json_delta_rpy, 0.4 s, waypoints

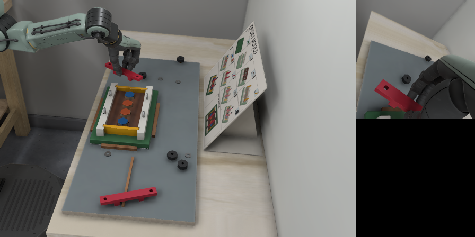R 537 31 131, 1 1 -100, 55 84 2, 18, tips 20 38 148, 30 75 150, 8 75 149, -13 52 67. Base. Camera 681 -1146 892, 4 77 -64, 100 0 7

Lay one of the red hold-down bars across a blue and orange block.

{"arm": {"position": {"x": 21.2, "y": -62.9, "z": 0.6}, "rotation": {"roll": -0.2, "pitch": -0.3, "yaw": 22.7}, "grip": 0.03, "thumb": {"thumb_x": 0.8, "thumb_y": 8.4, "thumb_z": -2.2}, "index": {"index_x": -0.7, "index_y": -4.7, "index_z": -1.2}, "middle": {"middle_x": -0.6, "middle_y": -4.2, "middle_z": -1.6}, "ring": {"ring_x": 0.0, "ring_y": 0.1, "ring_z": 0.0}}, "base": {"forward": 0.1, "left": 0.0, "turn_left": 0.0}}
